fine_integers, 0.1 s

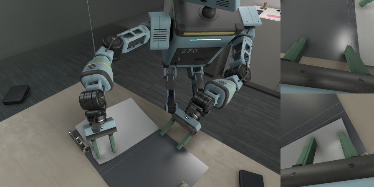R 711 -511 19, 44 17 -88, 36 -93 0, 50. L 665 -254 16, 51 -70 -50, -81 -59 0, 80. Camera 1151 -412 645, -78 5 -62, 6 100 0
71115,-51114,1853,-29146,-5459,-7338,4952,66486,-25388,1578,21292,-10858,12223,8012

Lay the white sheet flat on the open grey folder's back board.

70717,-50770,1160,-29142,-5432,-7131,4974,66622,-25366,1106,21396,-10852,12093,8012
